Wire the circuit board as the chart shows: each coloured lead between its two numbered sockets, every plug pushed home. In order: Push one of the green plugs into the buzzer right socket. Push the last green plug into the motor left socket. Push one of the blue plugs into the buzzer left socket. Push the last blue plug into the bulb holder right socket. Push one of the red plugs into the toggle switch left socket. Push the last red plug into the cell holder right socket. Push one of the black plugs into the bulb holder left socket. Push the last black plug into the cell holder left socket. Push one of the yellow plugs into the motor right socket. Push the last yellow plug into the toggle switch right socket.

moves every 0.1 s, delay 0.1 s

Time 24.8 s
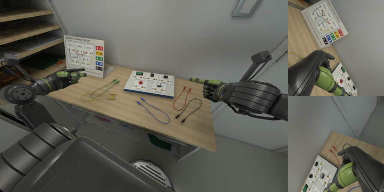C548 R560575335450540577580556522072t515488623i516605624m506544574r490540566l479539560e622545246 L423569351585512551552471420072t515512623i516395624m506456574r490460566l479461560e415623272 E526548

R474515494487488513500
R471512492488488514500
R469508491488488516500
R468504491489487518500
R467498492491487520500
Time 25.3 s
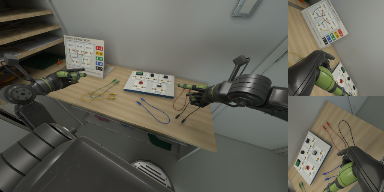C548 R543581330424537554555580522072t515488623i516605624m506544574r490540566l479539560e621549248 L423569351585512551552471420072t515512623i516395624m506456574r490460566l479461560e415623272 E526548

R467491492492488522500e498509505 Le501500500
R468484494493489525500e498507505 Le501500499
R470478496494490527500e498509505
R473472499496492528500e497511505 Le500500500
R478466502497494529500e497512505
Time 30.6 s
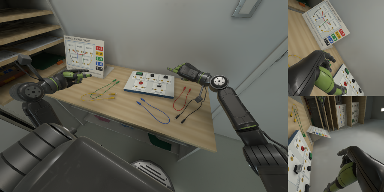C548 R547587374475554580418445512072t515488623i516605624m506544574r490540566l479539560e596592264 L426576357581524554559476423049t515498624i515411624m506456574r490460566l479461560e415623272 E526548

L511520524496495514500t501487483i501512483
L512522525495496514500t501490485i502510490
L512522525495496514500t501489490i502511496
L512522526496496513500t500489496i501510499
L512522526495496512500t501488499i501505500
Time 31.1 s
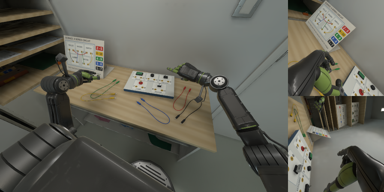C548 R547587374475554580418445512072t515488623i516605624m506544574r490540566l479539560e596592264 L432589371567548556569486429022t517480607i517430608m506456574r490460566l479461560e413621276 E526548

L513521525495496512500t501491500i501505500
L512521524495497512500t500502500i501503499
L512521525494497511500t500497498i501510496m500500498r500500498l500500498
L512522525494497511500t500501500i500502500m501500500r500500501l501500500
L512522526494497511500t500498500m500500501r500500501
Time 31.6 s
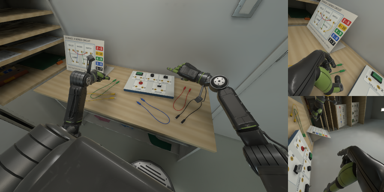C548 R547587374475554580418445512072t515488623i516605624m506544574r490540566l479539560e596592263 L438602385552567553575494434010t517472606i518439606m506457573r490460565l479461559e414618286 E526548

L512523526493498511500t500499500i500500501m500500501r500500501l500500501e504491525
L512524525493498510500t501490496i502509496m500500498r500500498l500500498
L511525523494498509500t500498499i500502499m500500499r500500499l500500499
L509525518495498507500t500500501i499496501m500500501r500500501l500500501
L506524511496499505500i498493503r500500501l500500501
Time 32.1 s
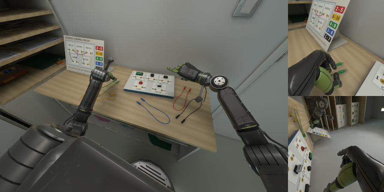C548 R547587373475554580418445512072t515488623i516605624m506544574r490540566l479539560e596592263 L443616398537581545578499438005t517468605i519439606m506457573r490460565l479461559e418614297 E526548

L504521505497499503500
L502517502498499502500
L501512500
L500507499500500501500t500501500
L500502499
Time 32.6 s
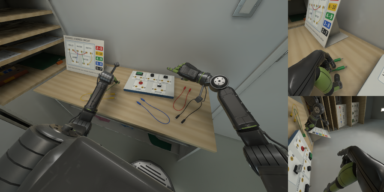C548 R547587373475554580418445512072t515488623i516605624m506544574r490540566l479539560e596592263 L444625400534584543579500438009t517470606i518435608m506457575r490460566l478461559e421615298 E526548

hold
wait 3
L501498498
L501497497
hold
L500497499
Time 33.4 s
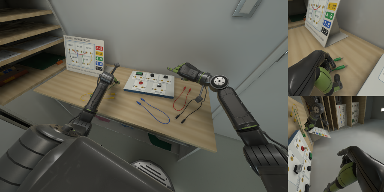C548 R547587373475554580418445512072t515488623i516605624m506544574r490540566l479539560e596592263 L444625400533584543579500438010t517471606i518435608m506457575r490460566l478461559e421616297 E526548

hold
hold
L499502505
L498505511
L498508515500499500500
